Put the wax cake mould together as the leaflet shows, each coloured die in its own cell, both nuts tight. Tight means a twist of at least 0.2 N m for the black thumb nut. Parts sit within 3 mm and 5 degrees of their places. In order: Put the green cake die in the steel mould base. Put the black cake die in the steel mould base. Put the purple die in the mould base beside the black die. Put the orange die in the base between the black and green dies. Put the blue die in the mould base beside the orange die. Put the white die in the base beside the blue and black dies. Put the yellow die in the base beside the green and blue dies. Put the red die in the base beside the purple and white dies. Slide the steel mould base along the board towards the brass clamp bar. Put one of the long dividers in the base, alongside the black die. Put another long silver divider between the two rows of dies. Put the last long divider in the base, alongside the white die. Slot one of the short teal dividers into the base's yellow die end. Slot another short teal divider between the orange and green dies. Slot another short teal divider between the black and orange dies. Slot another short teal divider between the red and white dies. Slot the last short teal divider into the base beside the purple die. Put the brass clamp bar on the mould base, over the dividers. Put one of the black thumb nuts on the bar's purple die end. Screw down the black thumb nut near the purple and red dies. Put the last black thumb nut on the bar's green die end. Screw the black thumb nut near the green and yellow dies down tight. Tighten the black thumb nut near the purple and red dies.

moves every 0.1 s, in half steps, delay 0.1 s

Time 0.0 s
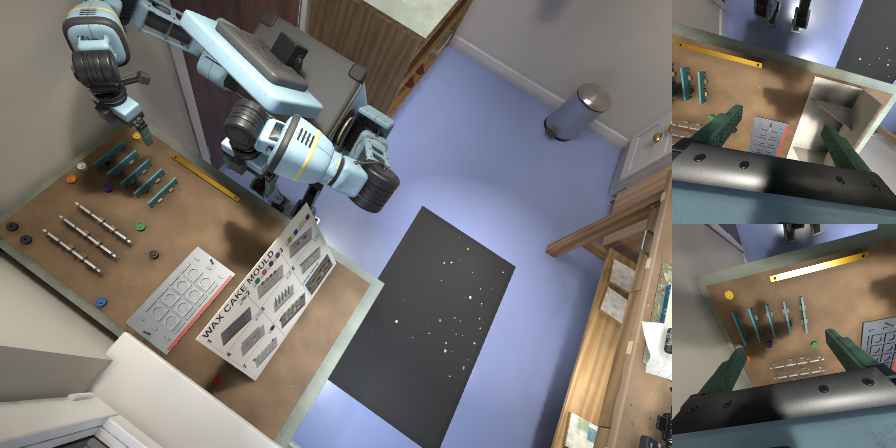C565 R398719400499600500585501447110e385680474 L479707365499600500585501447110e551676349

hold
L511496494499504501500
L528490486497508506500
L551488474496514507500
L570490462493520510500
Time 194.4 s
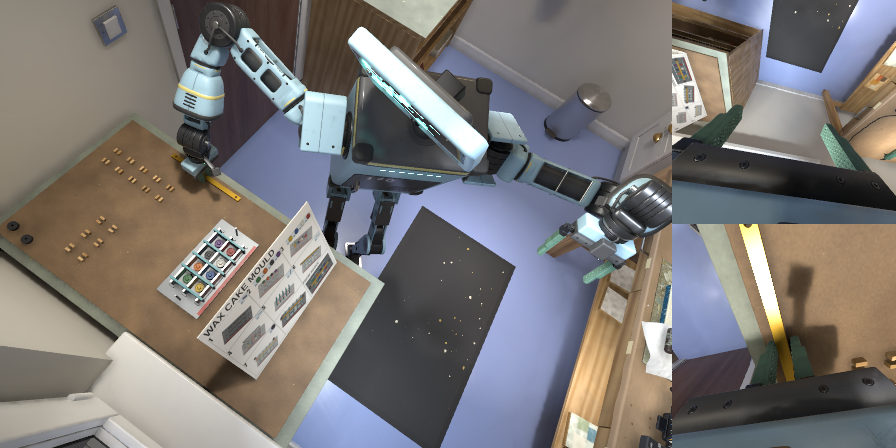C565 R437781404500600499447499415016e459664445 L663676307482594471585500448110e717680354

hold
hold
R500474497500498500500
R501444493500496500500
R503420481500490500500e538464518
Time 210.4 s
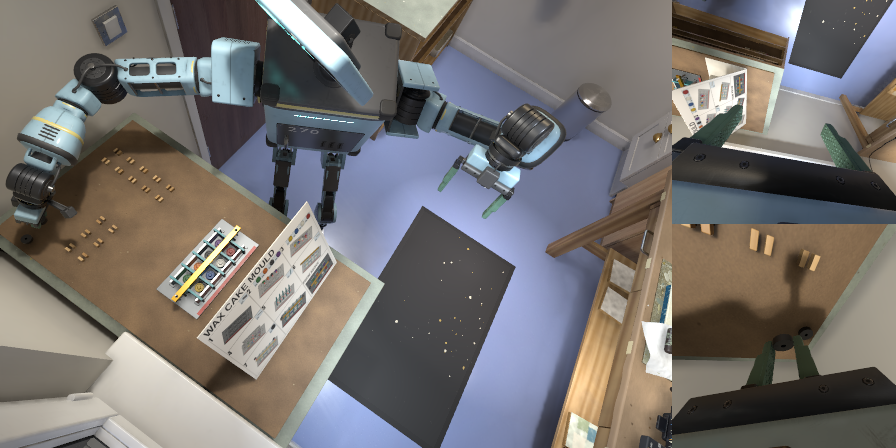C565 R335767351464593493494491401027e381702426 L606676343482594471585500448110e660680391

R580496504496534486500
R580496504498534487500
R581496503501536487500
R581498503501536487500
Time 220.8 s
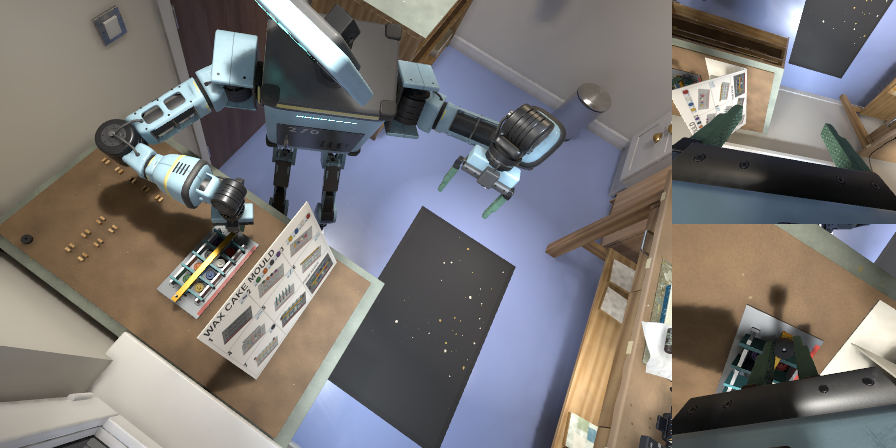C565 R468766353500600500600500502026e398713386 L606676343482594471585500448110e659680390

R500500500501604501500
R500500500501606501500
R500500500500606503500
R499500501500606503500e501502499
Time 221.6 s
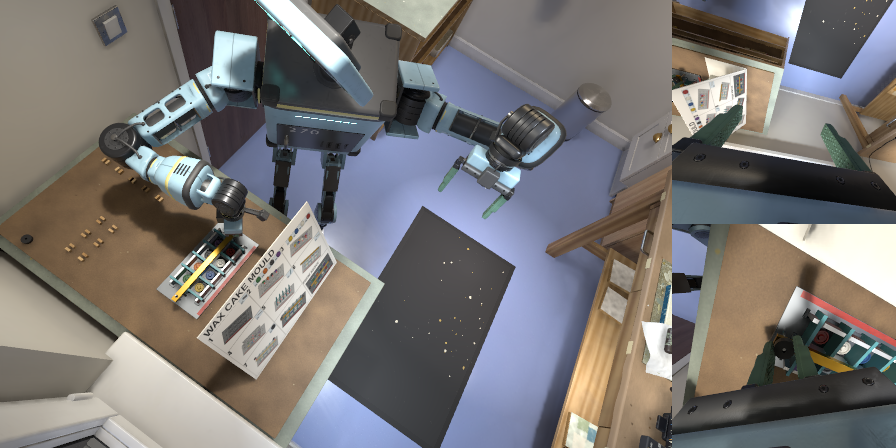C565 R469766353500600500501500400026e399717386 L606676343482594471585500448110e659680390

R497500503501604501500
R497500503501604501500
R497500503501606501500e500504503
R499500504501606501500
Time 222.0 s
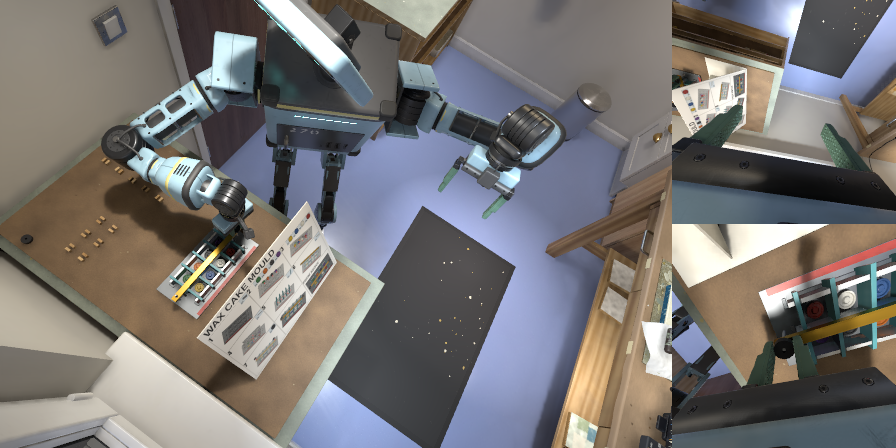C565 R468766353500600500430500429026e399719387 L606677343482594471585500448110e659680390

R499500504501604501500
R499500504501604501500
R499498504501606501500
R500498506501606501500
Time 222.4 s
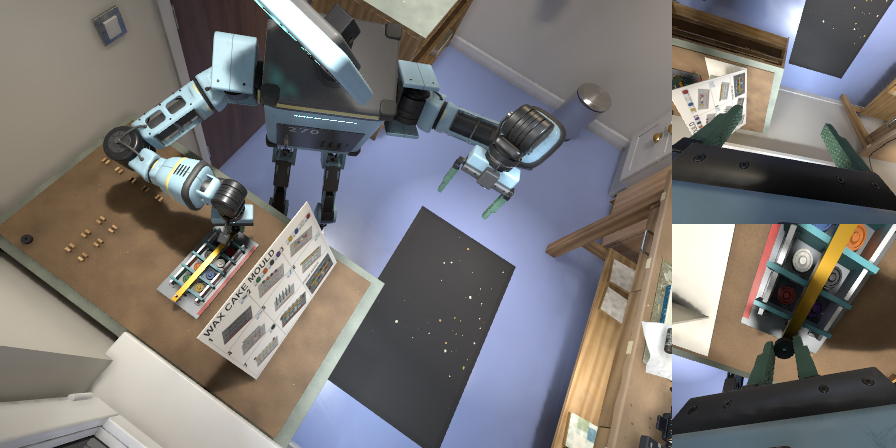C565 R468766353500600500400500501026e400721388 L606677343482594471585500448110e660680391

R500498506501604501500e501506501
R500498506503604500500
R500498506503604500500
R502498504501604501500
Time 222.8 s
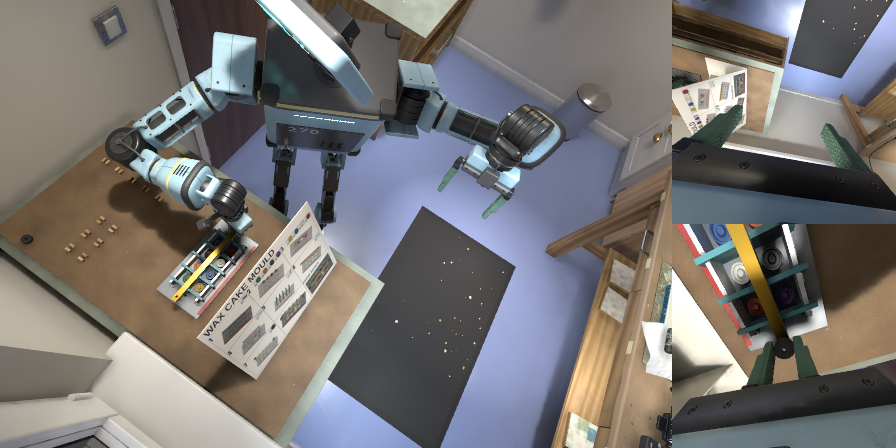C565 R468766353500600500430500572026e400723388 L606676343482594471585500448110e660680391

R502498504501604501500
R502498504503592500500
R502498504503552500500
hold
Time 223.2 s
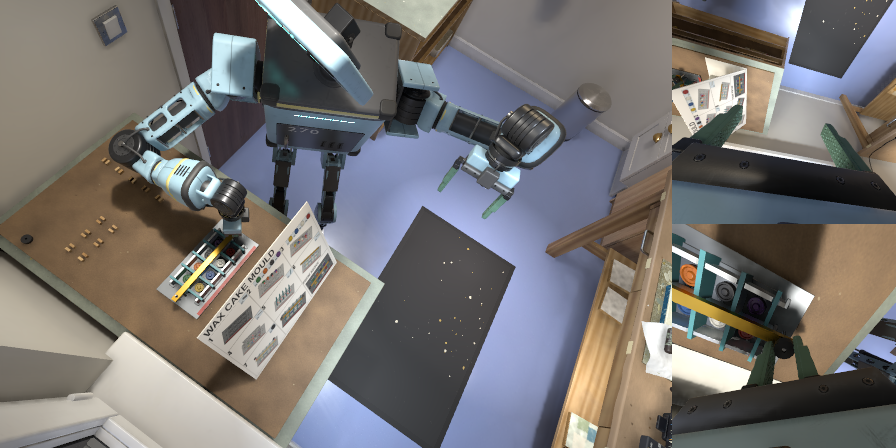C565 R468766353500600500493500600026e401726389 L606676343482594471585500448110e660680391

R503498503501502499500
hold
hold
R503498503500498500510
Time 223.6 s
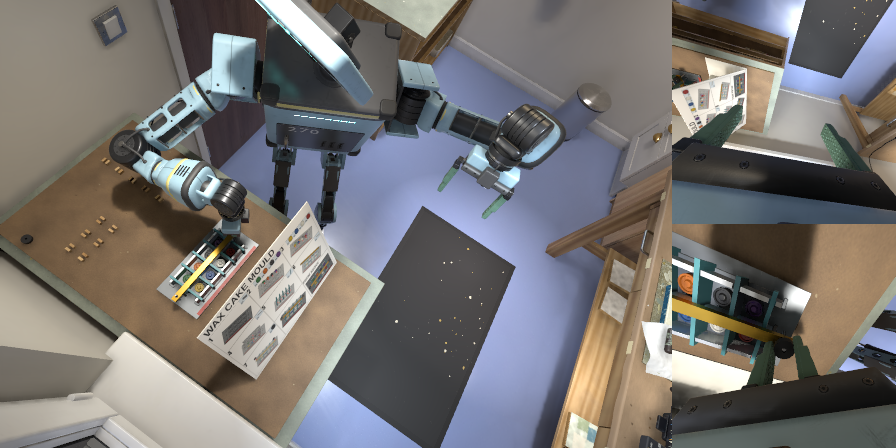C565 R468766353500600500496500600026e401726389 L606676343482594471585500448110e660680391

R503498503500498500508
hold
hold
R500500500501486499500
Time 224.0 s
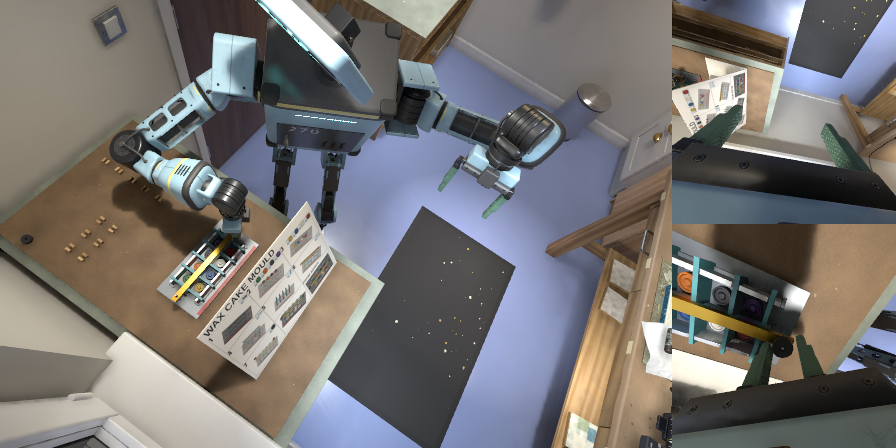C565 R468766353500600500496500600034e401726389 L606676343482594471585500448110e660680391

R500500500501446499500e494488497
R500500500500410500500
R500500500500396500500
R500500500500394500500
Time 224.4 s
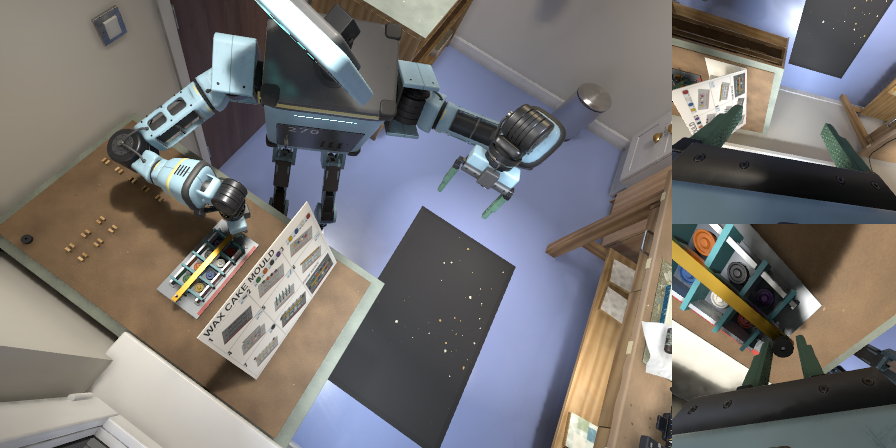C565 R468766353500600500451500587034e400725388 L606676343482594471585500448110e660680390

R499500499499394499500
R500500500500394497500
R500500500500394500500e494484497
R500498500500392500500
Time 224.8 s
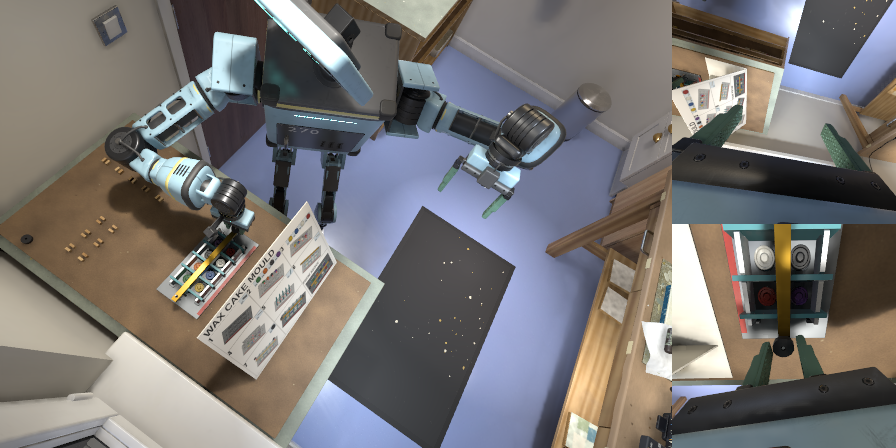C565 R468766353500600500403500525034e400723388 L606676343482594471585500448110e660680390

R500498500500392500500
R500500500501394499500
R500500500500394497500
R500500500499394499500
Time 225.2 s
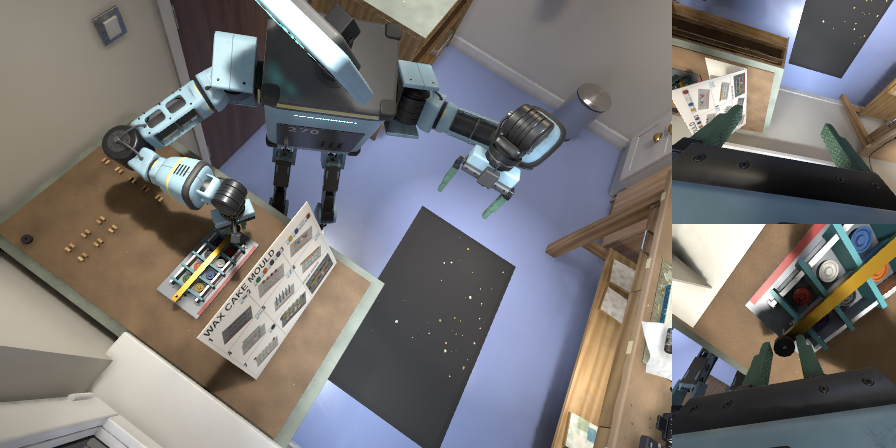C565 R468766353500600501415500447034e399720387 L606676343482594471585500448110e660680390

R500500500499394499500e497486497
R500500500500394500500
R500500500500392500500
R500500500500392500500
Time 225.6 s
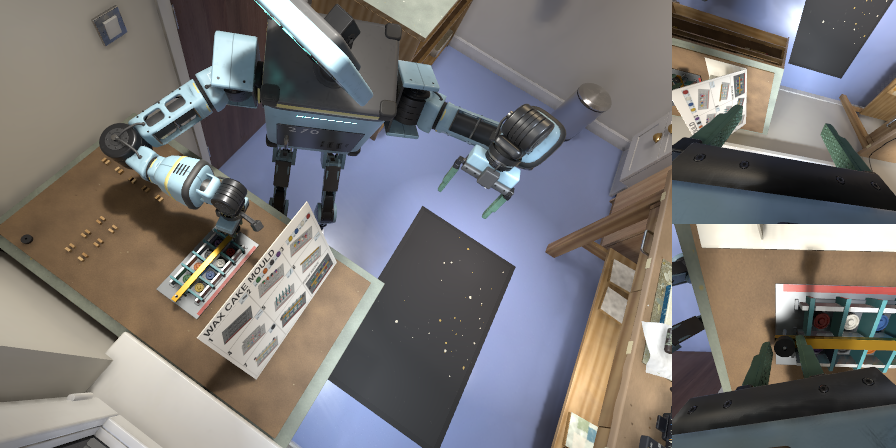C565 R468766353500600500479500402034e399718387 L606676343482594471585500448110e659680390

R500500500501394499500
R500498500501394499500e494486500
R500498500499394499500
R500500500499394499500
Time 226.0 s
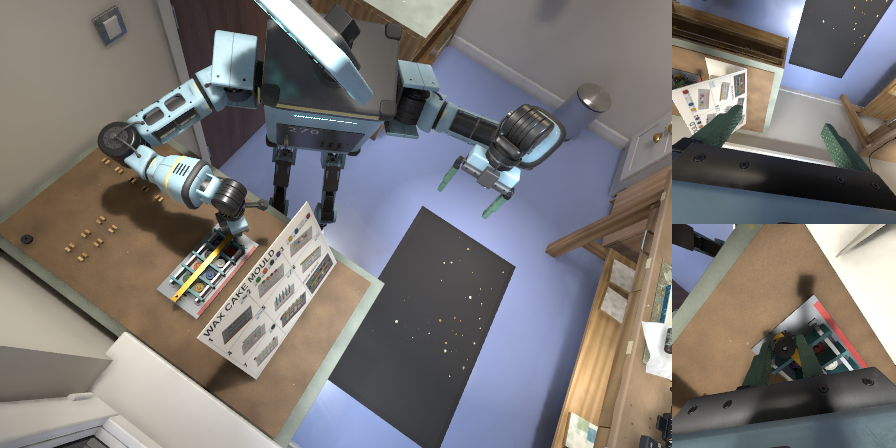C565 R468766353500600500556500417034e398716386 L606676343482594471585500448110e659680390

R500502500500392500500
R500500500500392500500
R500500500500394500500
R500500500500394500500e497484497
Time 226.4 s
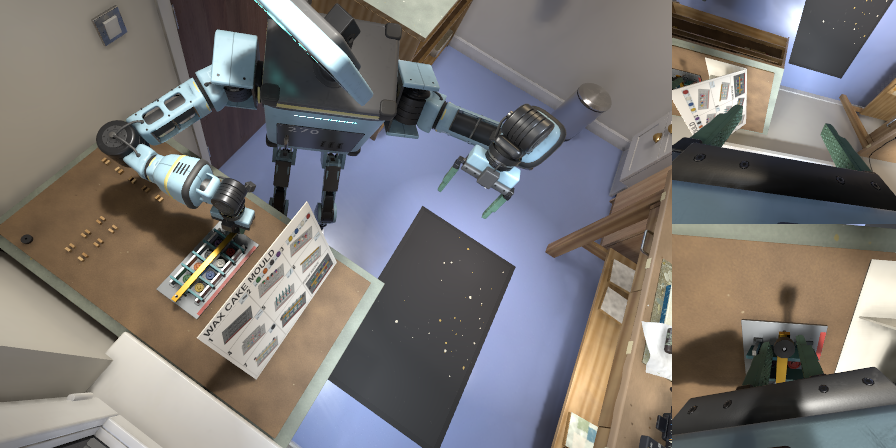C565 R468766353500600500599500483034e398714386 L606676343482594471585500448110e660680391

R500498500501394499500
R500498500501406499500
R500500500500446500500
hold
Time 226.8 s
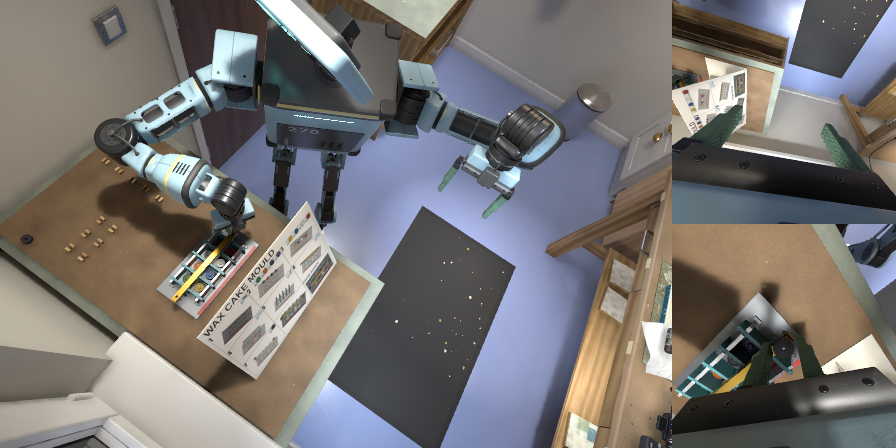C565 R468766353500600501585500552034e398712386 L606676343482594471585500448110e660680391

hold
R500500500500500500481
hold
hold
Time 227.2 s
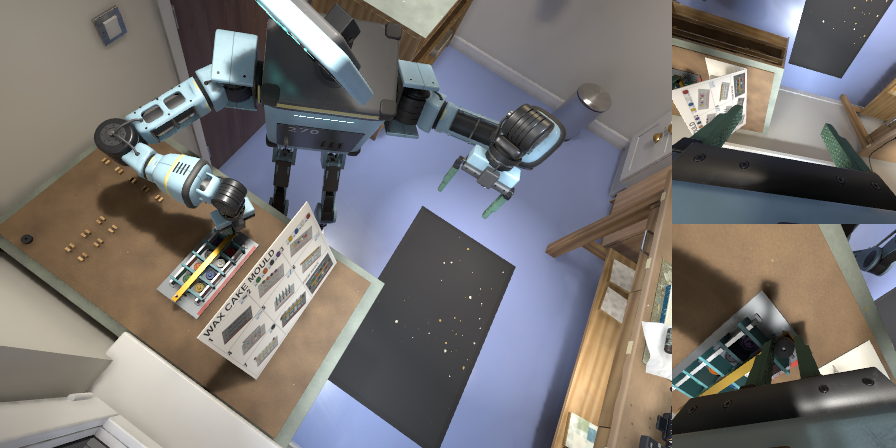C565 R468766353500600500584500554028e398712386 L606676343482594471585500448110e660680391

hold
R501500501500514500500
R501500501500556500500
R501500501500594500500
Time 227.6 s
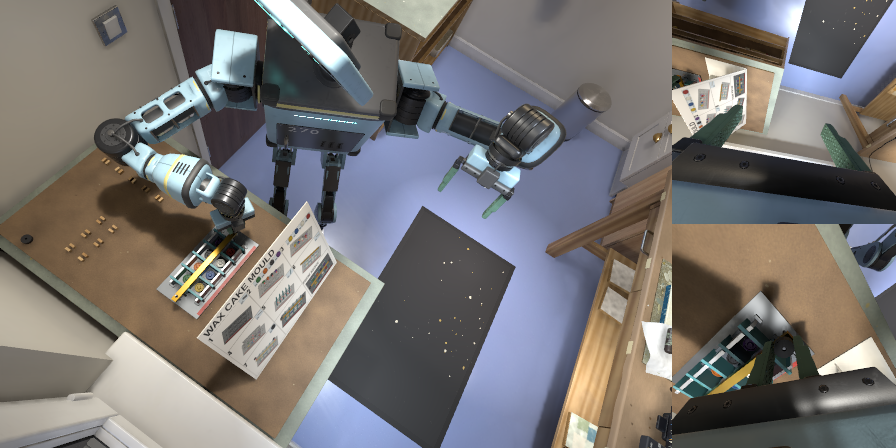C565 R468766353500600500589500546027e398712386 L606676343482594471585500448110e660680391

R500500500500608500500
R500500500500610500500
R500500500501610501500
R500500500501610501500e501504499
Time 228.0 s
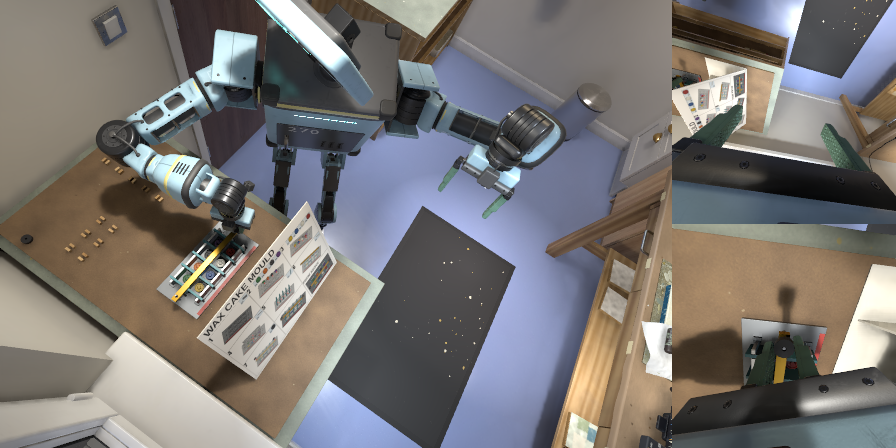C565 R468766353500600500595500468027e398714386 L606676343482594471585500448110e660680391

R500500500501610501500
R499500501500610503500
R499500501500610503500
R499500501501610501500
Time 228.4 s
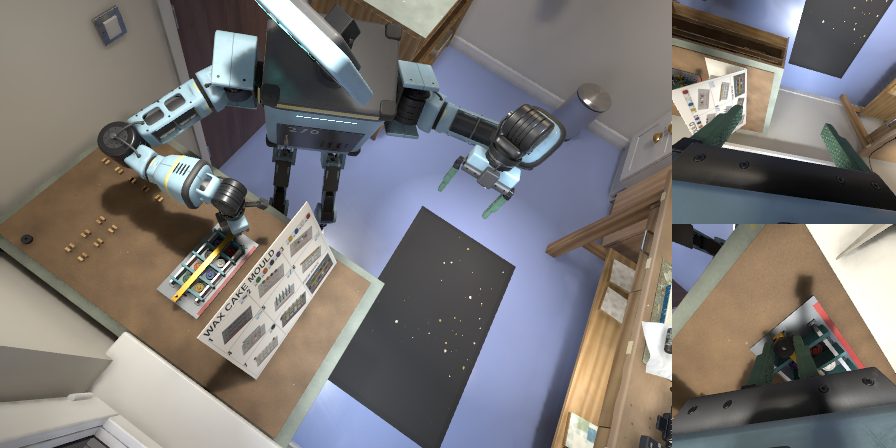C565 R468766353500600500540500408027e398716386 L606676343482594471585500448110e659680390

R499500501501612501500
R497500503501612501500e501504501
R497500503501610501500
R497500503501610501500
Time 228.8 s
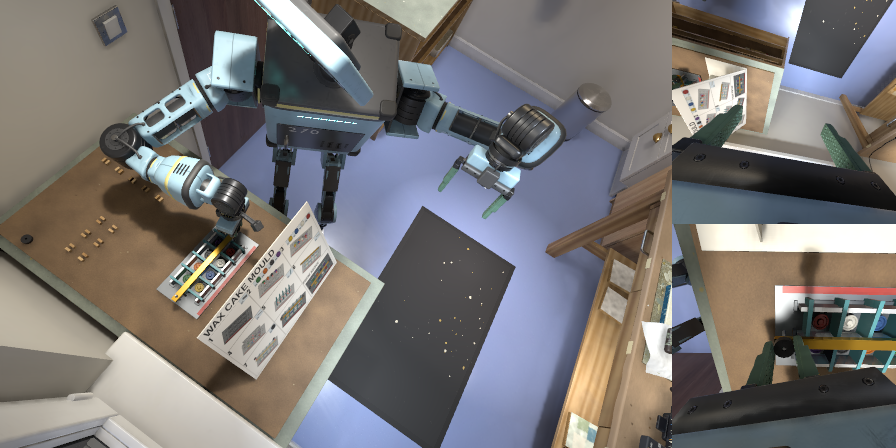C565 R468766353500600499459499409027e399718387 L606676343482594471585500448110e659680390

R499500504503610500500
R499500504503610500500
R499500504503610500500
R499500504503610500500e501506501
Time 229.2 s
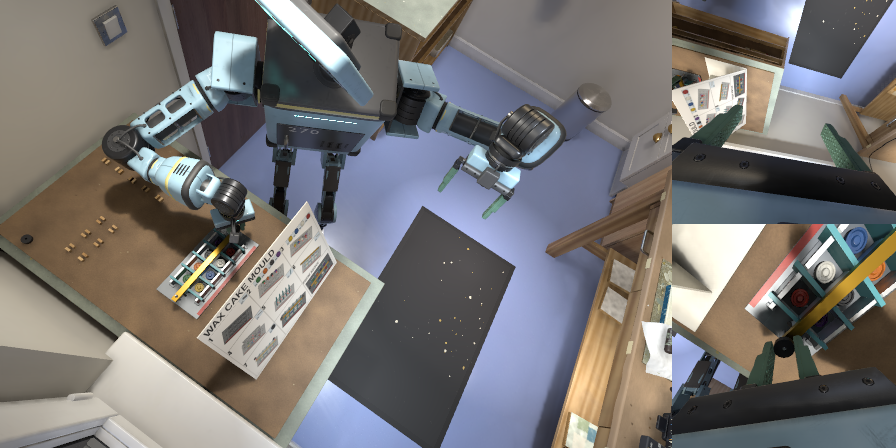C565 R468766353500600499405500469027e399720387 L606677343482594471585500448110e660680391

R499500504503610500500
R500500506503610500500
R500500506501610501500
R500500506501610501500
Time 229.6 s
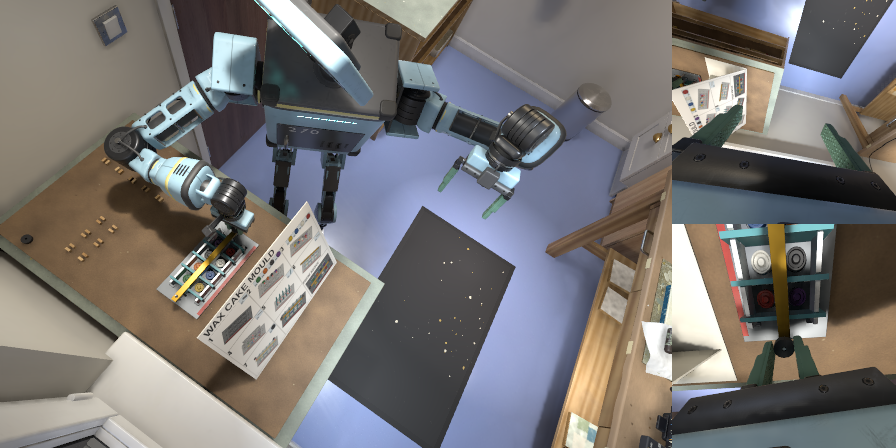C565 R468766353500600499413500549027e400722388 L606677343482594471585500448110e660680391

R502500504503610500500
R502500504503610500500e503508500
R502500504503610500500
R502500504503596500500
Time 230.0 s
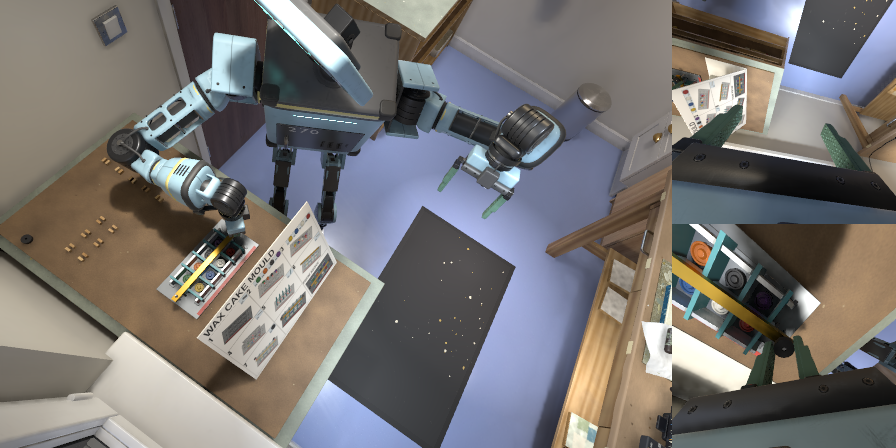C565 R468766353500600499478501598027e400725388 L606677343482594471585500448110e659680390

R502500504501556501500
hold
hold
R503500503501498499510
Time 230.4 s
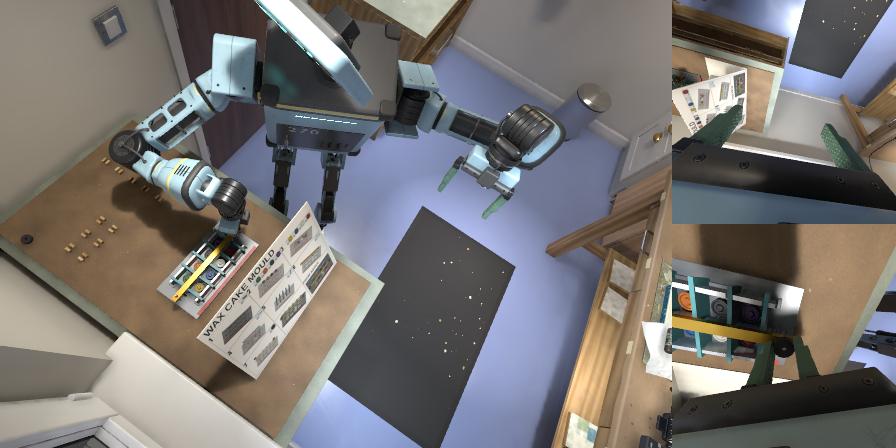C565 R468766353500600499513501599027e401726388 L606676343482594471585500448110e659680390

R503500503501498499507
hold
hold
R499500499
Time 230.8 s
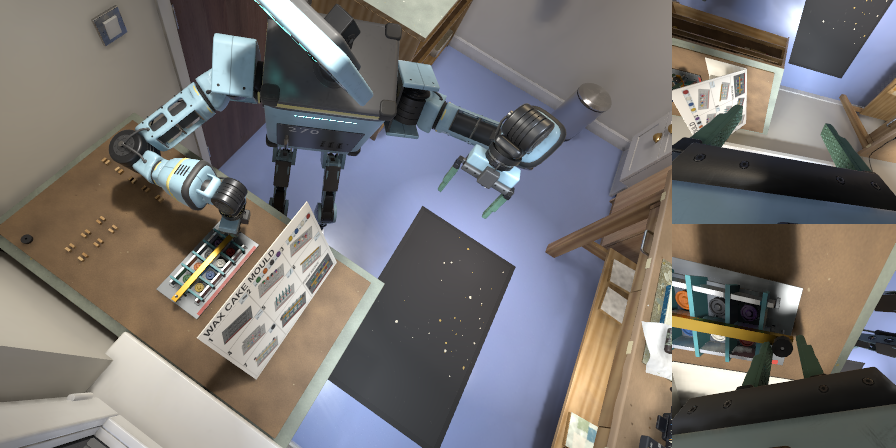C565 R468766353500600500513500599034e401726389 L606676343482594471585500448110e659680390

R499500499500468500500
R500500500500424500500
R500500500500398500500
R500500500500392500500
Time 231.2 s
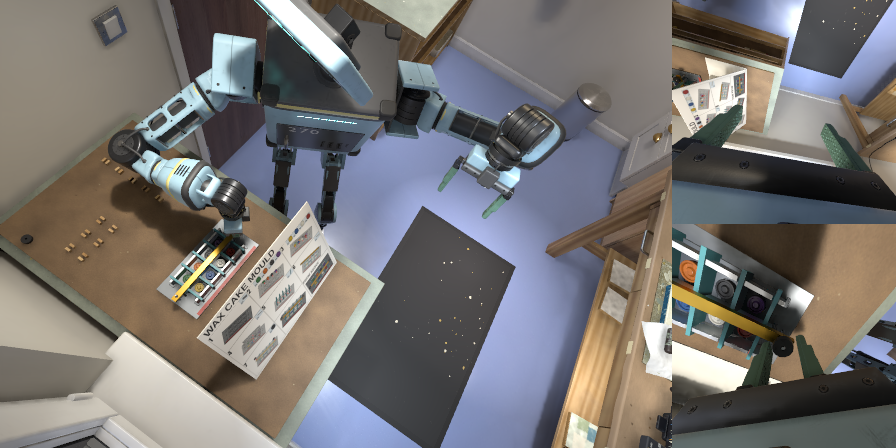C565 R468766353500600500476500597034e401726388 L606676343482594471585500448110e659680390

R500500500500390500500e494482497
R500500500500390500500
R500500500501392499500
R500500500501392499500
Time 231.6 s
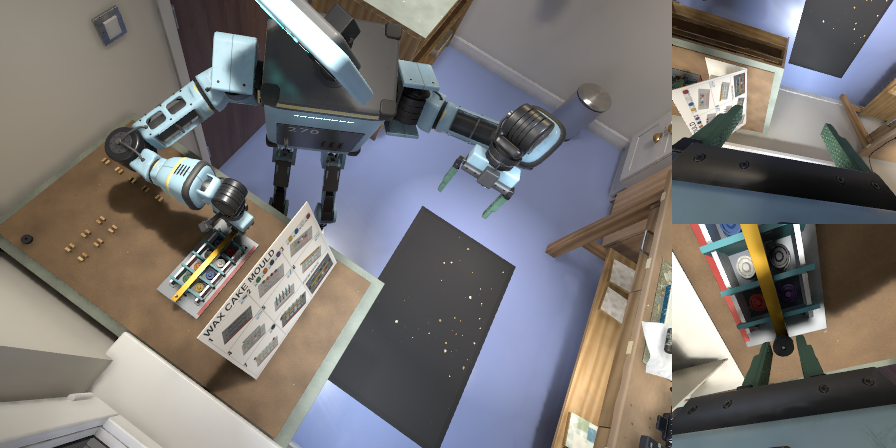C565 R468766353500600500412500548034e400722388 L606676343482594471585500448110e660680391

R500500500499390499500
R500500500499390499500
R500500500500392500500
R500500500500392500500e497484497
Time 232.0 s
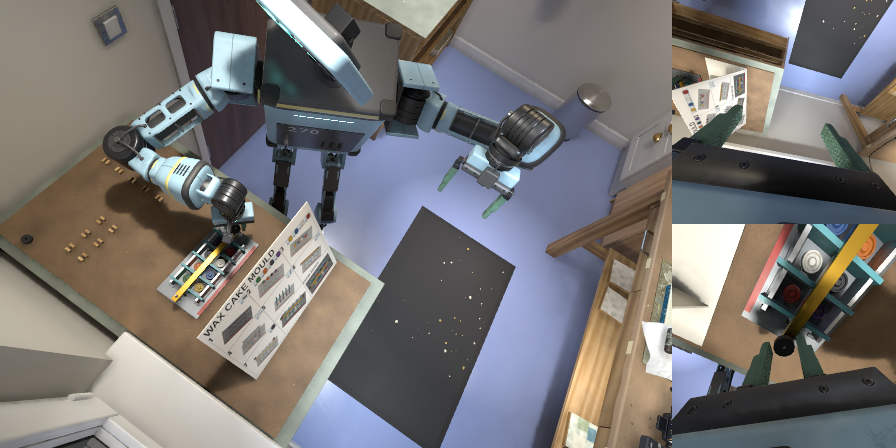C565 R468766353500600500405500468034e399721387 L606676343482594471585500448110e660680391

R500500500501390499500
R500500500500390497500
R500502500500392497500
R500500500500392500500
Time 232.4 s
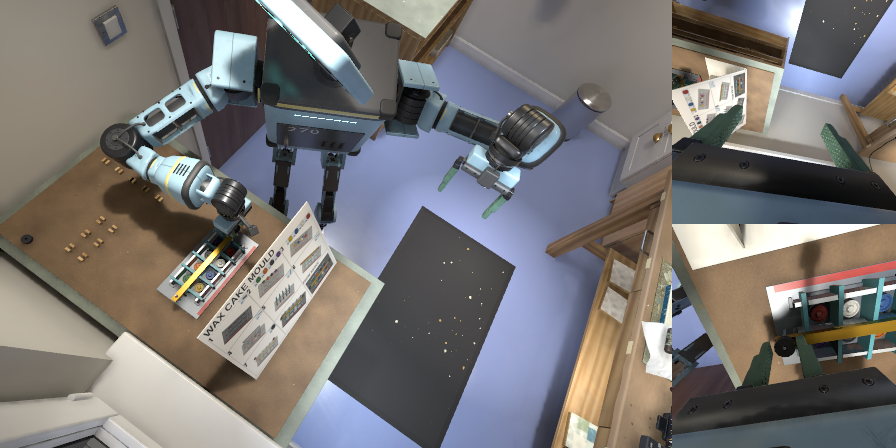C565 R468766353500600500459500409034e399718387 L606677343482594471585500448110e660680391

R500498500500392500500
R500500500499392499500e497486497
R500500500499390499500
R500500500500390500500
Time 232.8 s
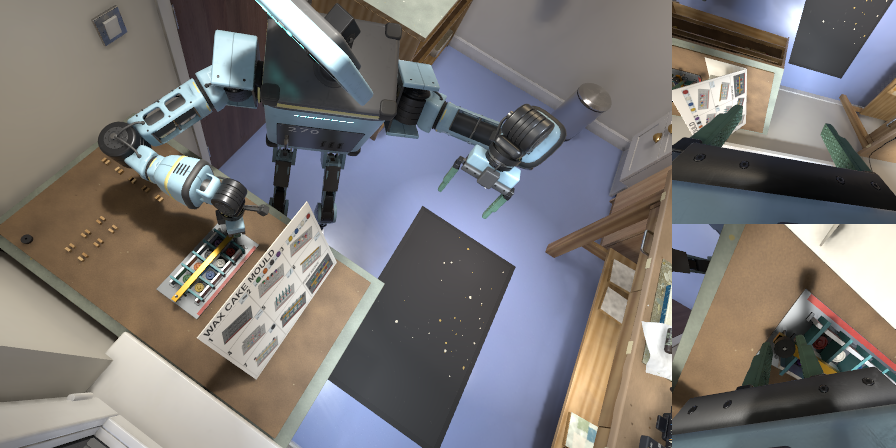C565 R468766353500600500538500408034e398716387 L606677343482594471585500448110e660680391

R500500500500392500500
R500500500501392499500
R500500500501390499500
R500500500500390500500e497484497
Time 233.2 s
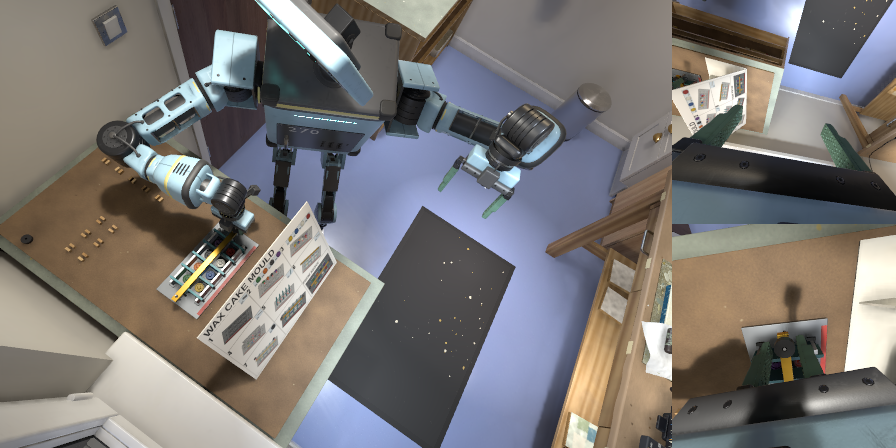C565 R468766353500600500594500465034e398715386 L606676343482594471585500448110e660680390

R500500500499392499500
R500500500499392499500
R500500500500392500500
R500500500500392500500
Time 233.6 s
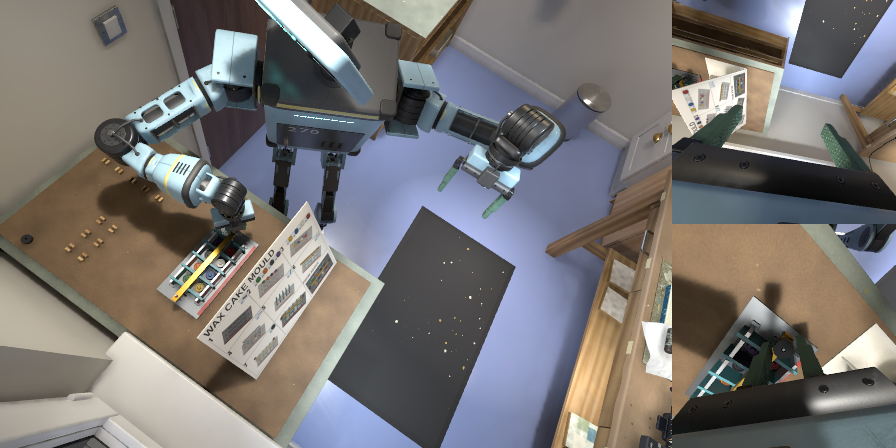C565 R468766353500600500589500545034e398712386 L606676343482594471585500448110e660680391

R500500500500424500500
R500500500500468500500
hold
R500500500500500500481
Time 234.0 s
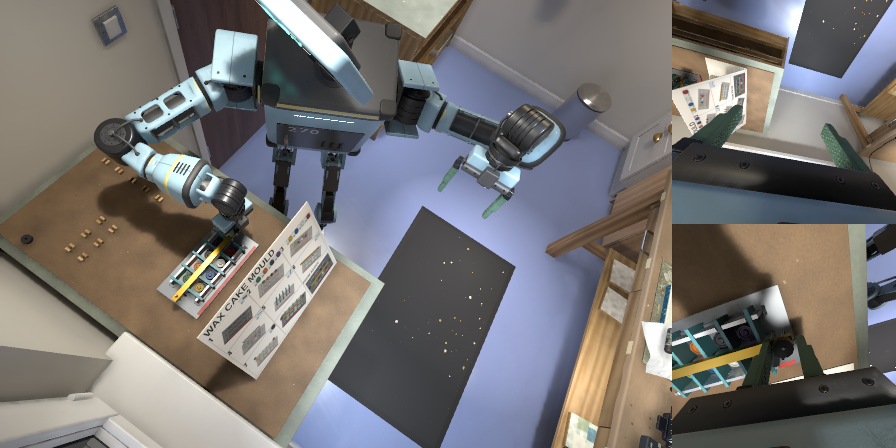C565 R468766353500600500561500579034e398712386 L606676343482594471585500448110e660680391

hold
hold
hold
hold
R501500501500532500500
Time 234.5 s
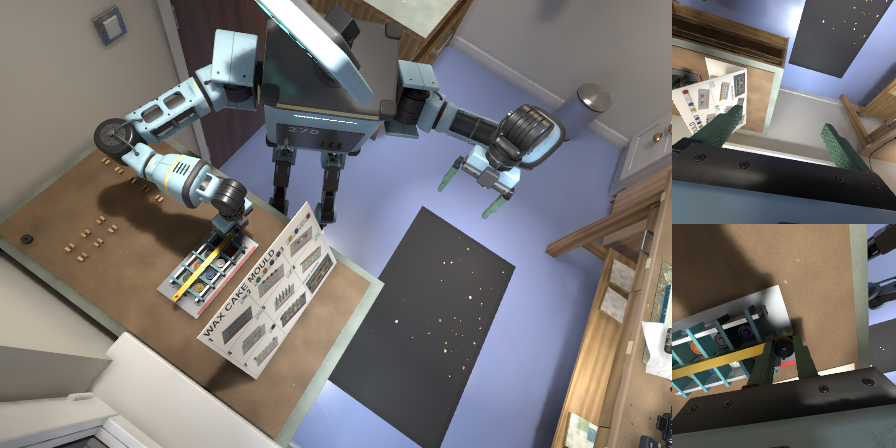C565 R468766353500600500561500579026e398712386 L606676343482594471585500448110e660680391

R501500501500576500500
R501500501500602500500
R501500501500610500500e500502500
R501500501501610501500
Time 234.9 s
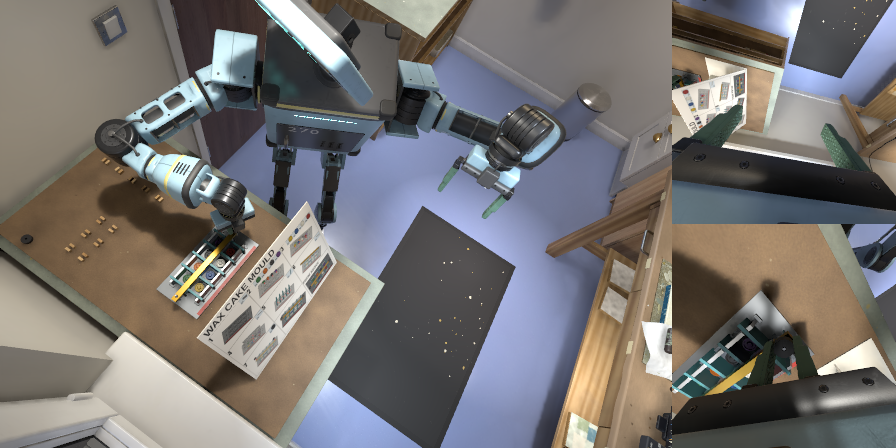C565 R468766353500600500590500543026e398713386 L606676343482594471585500448110e660680391

R501500501501608501500
R500500500500608500500
R499500501500610500500
R499500501501610501500
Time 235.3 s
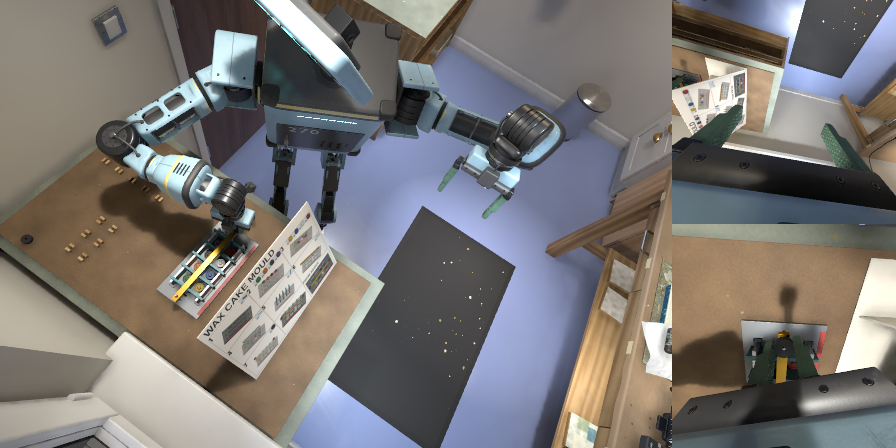C565 R468766353500600500593500463026e398714386 L606676343482594471585500448110e660680390

R499500501501608501500
R499500501501608501500e500502500
R499500501501610501500
R499500501501610501500
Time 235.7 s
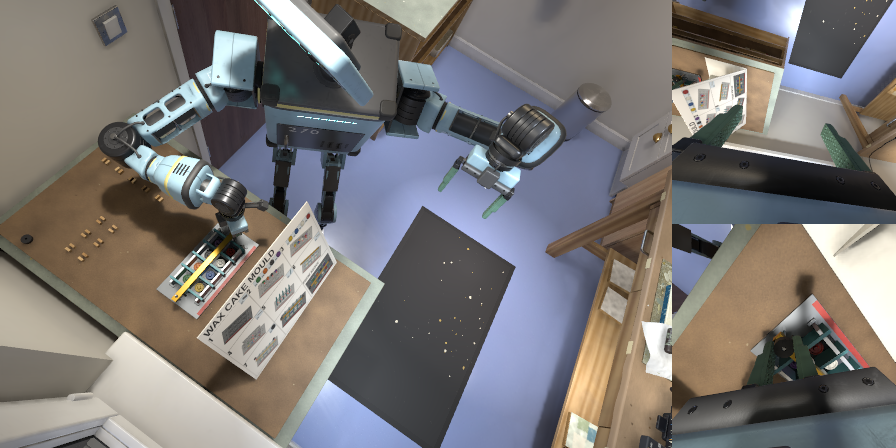C565 R468766353500600500536500407026e398716387 L606676343482594471585500448110e660680390

R499500501501610501500
R499500501501610501500
R497500503501610501500
R499500504501608501500
